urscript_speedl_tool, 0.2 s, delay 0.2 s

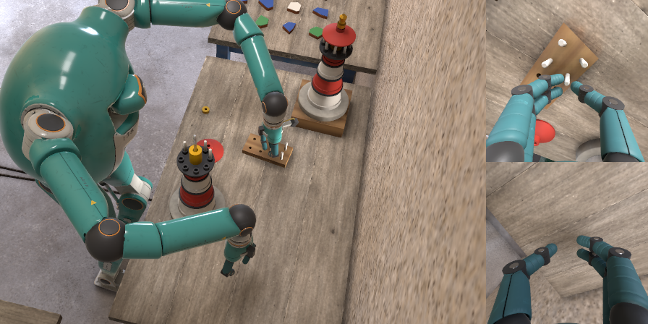R 45 1371 641, 0 100 0, 57 0 82, 30, tips 0 -24 145, 12 23 146, -12 23 147. L 150 1451 1078, 2 100 6, 28 5 -96, 10, tips 0 14 145, 12 -13 146, -12 -14 146. Base. Camera 1504, 4 82 58, 100 -4 0

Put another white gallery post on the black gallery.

speedl(in_tool([0.000, 0.000, 0.000, 0.00, 0.00, 0.00]), a=5) # right
rq_move(196) # right
set_thumb([0.000, 0.000, 0.000]) # right
set_index([0.000, 0.000, 0.000]) # right
set_middle([0.000, 0.000, 0.000]) # right
speedl(in_tool([0.002, -0.006, 0.003, 0.04, 0.05, 0.00]), a=5) # left
rq_move(253) # left
set_thumb([0.000, -0.008, -0.004]) # left
set_index([0.000, 0.000, 0.000]) # left
set_middle([0.000, 0.000, 0.000]) # left
set_base([0.000, 0.000, 0.00])
